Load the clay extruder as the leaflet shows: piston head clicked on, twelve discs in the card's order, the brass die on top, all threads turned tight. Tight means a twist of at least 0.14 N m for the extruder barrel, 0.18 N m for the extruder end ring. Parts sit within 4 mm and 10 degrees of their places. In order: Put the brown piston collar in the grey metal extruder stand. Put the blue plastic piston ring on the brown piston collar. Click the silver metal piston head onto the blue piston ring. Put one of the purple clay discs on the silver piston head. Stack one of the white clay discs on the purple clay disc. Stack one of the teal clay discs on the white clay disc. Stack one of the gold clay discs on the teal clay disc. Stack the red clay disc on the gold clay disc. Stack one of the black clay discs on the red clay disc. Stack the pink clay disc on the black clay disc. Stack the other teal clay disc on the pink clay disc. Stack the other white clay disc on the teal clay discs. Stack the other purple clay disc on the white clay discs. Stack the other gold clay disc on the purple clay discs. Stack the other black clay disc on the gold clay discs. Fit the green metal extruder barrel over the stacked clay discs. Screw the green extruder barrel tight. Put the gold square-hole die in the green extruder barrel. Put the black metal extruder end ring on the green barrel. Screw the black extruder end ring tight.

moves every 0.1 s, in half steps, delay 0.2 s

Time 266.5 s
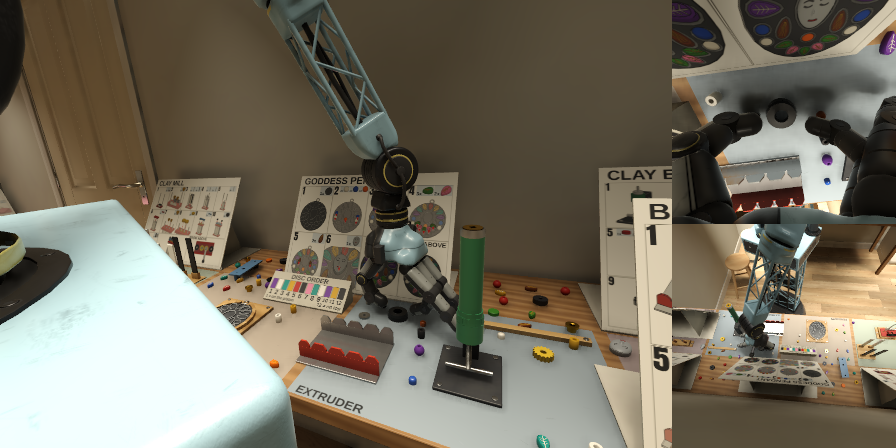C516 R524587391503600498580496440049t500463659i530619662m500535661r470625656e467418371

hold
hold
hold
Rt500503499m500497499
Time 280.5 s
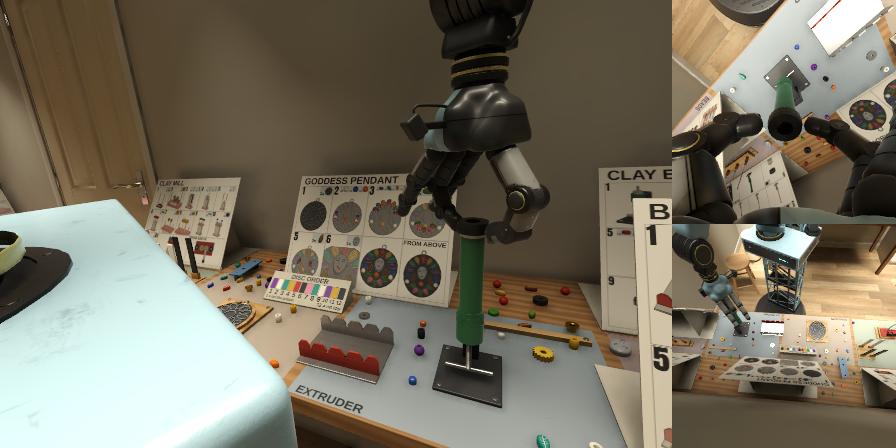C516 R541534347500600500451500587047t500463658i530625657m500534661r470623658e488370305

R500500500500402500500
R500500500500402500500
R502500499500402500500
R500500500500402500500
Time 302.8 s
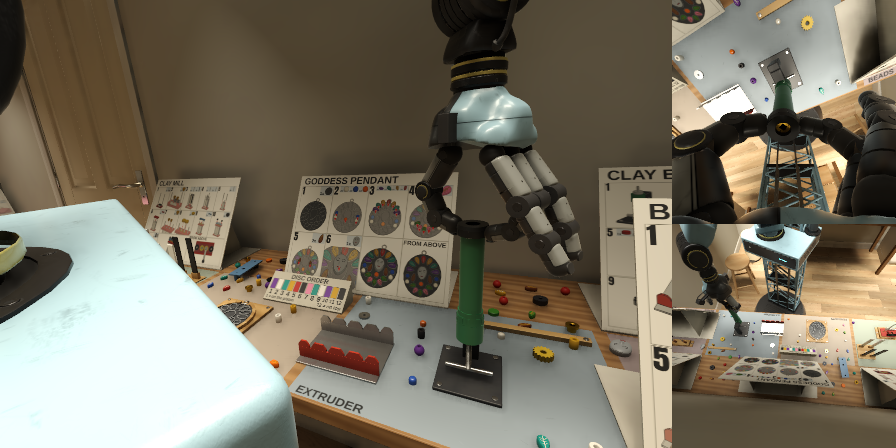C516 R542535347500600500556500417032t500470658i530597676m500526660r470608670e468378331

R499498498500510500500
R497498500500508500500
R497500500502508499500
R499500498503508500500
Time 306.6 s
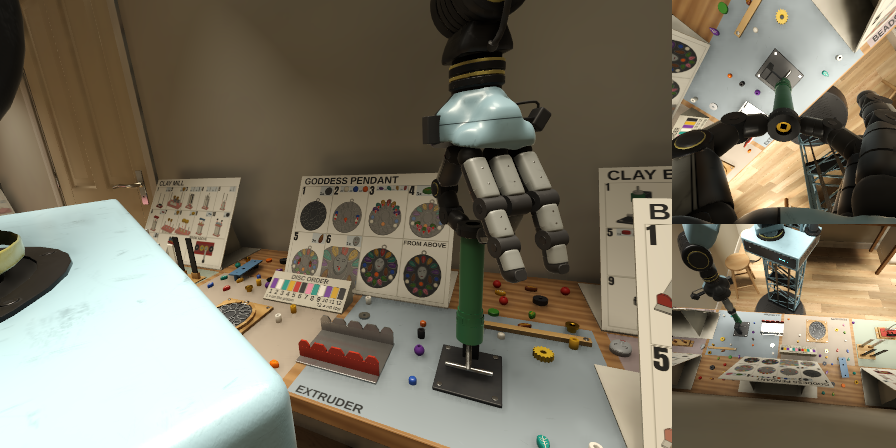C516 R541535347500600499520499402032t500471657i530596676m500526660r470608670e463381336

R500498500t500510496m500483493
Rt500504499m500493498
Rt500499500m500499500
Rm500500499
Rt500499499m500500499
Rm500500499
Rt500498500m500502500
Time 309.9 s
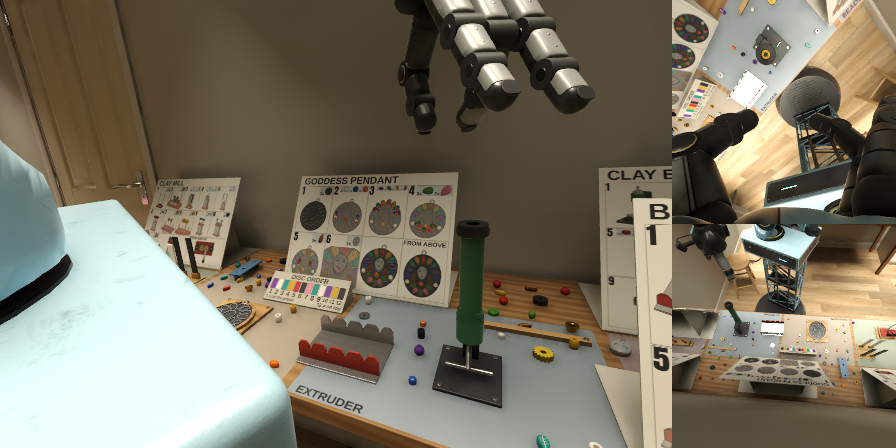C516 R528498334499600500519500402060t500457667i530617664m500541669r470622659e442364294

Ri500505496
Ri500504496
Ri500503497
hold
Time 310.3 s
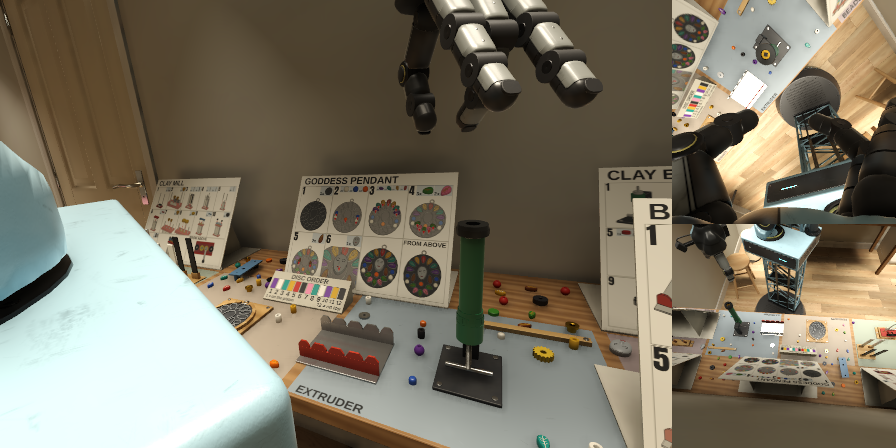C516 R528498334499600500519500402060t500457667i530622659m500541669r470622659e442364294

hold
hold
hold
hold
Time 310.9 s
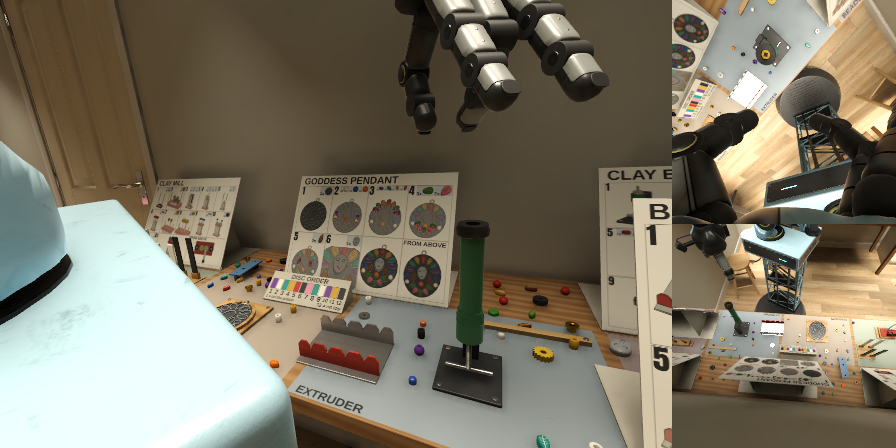C516 R528498334499600500519500402060t500457667i530624657m500541669r470622659e442364294

done
